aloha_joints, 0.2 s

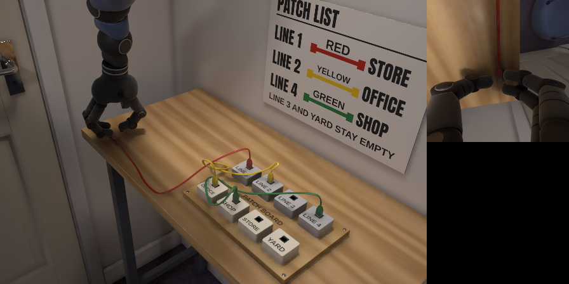R joints -46 133 21 120 -37 9 23, 657 -366 25, 9 16 -98, -61 79 8, 17, tips 0 -20 158, 15 19 160, -15 19 160. Torso joints 658. Base. Camera -202 -790 605, 82 15 -55, 19 -98 1
[-0.809, 2.319, 0.358, 2.101, -0.642, 0.153, 0.406, 0.11, 0.000, -0.020, 0.158, 0.015, 0.019, 0.160, -0.015, 0.019, 0.160, 0.658, 0.000, 0.000, 0.000]

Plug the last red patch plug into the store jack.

[-0.814, 2.313, 0.355, 2.107, -0.634, 0.138, 0.394, 0.11, 0.000, -0.020, 0.158, 0.015, 0.019, 0.160, -0.015, 0.019, 0.160, 0.658, 0.000, 0.000, 0.000]
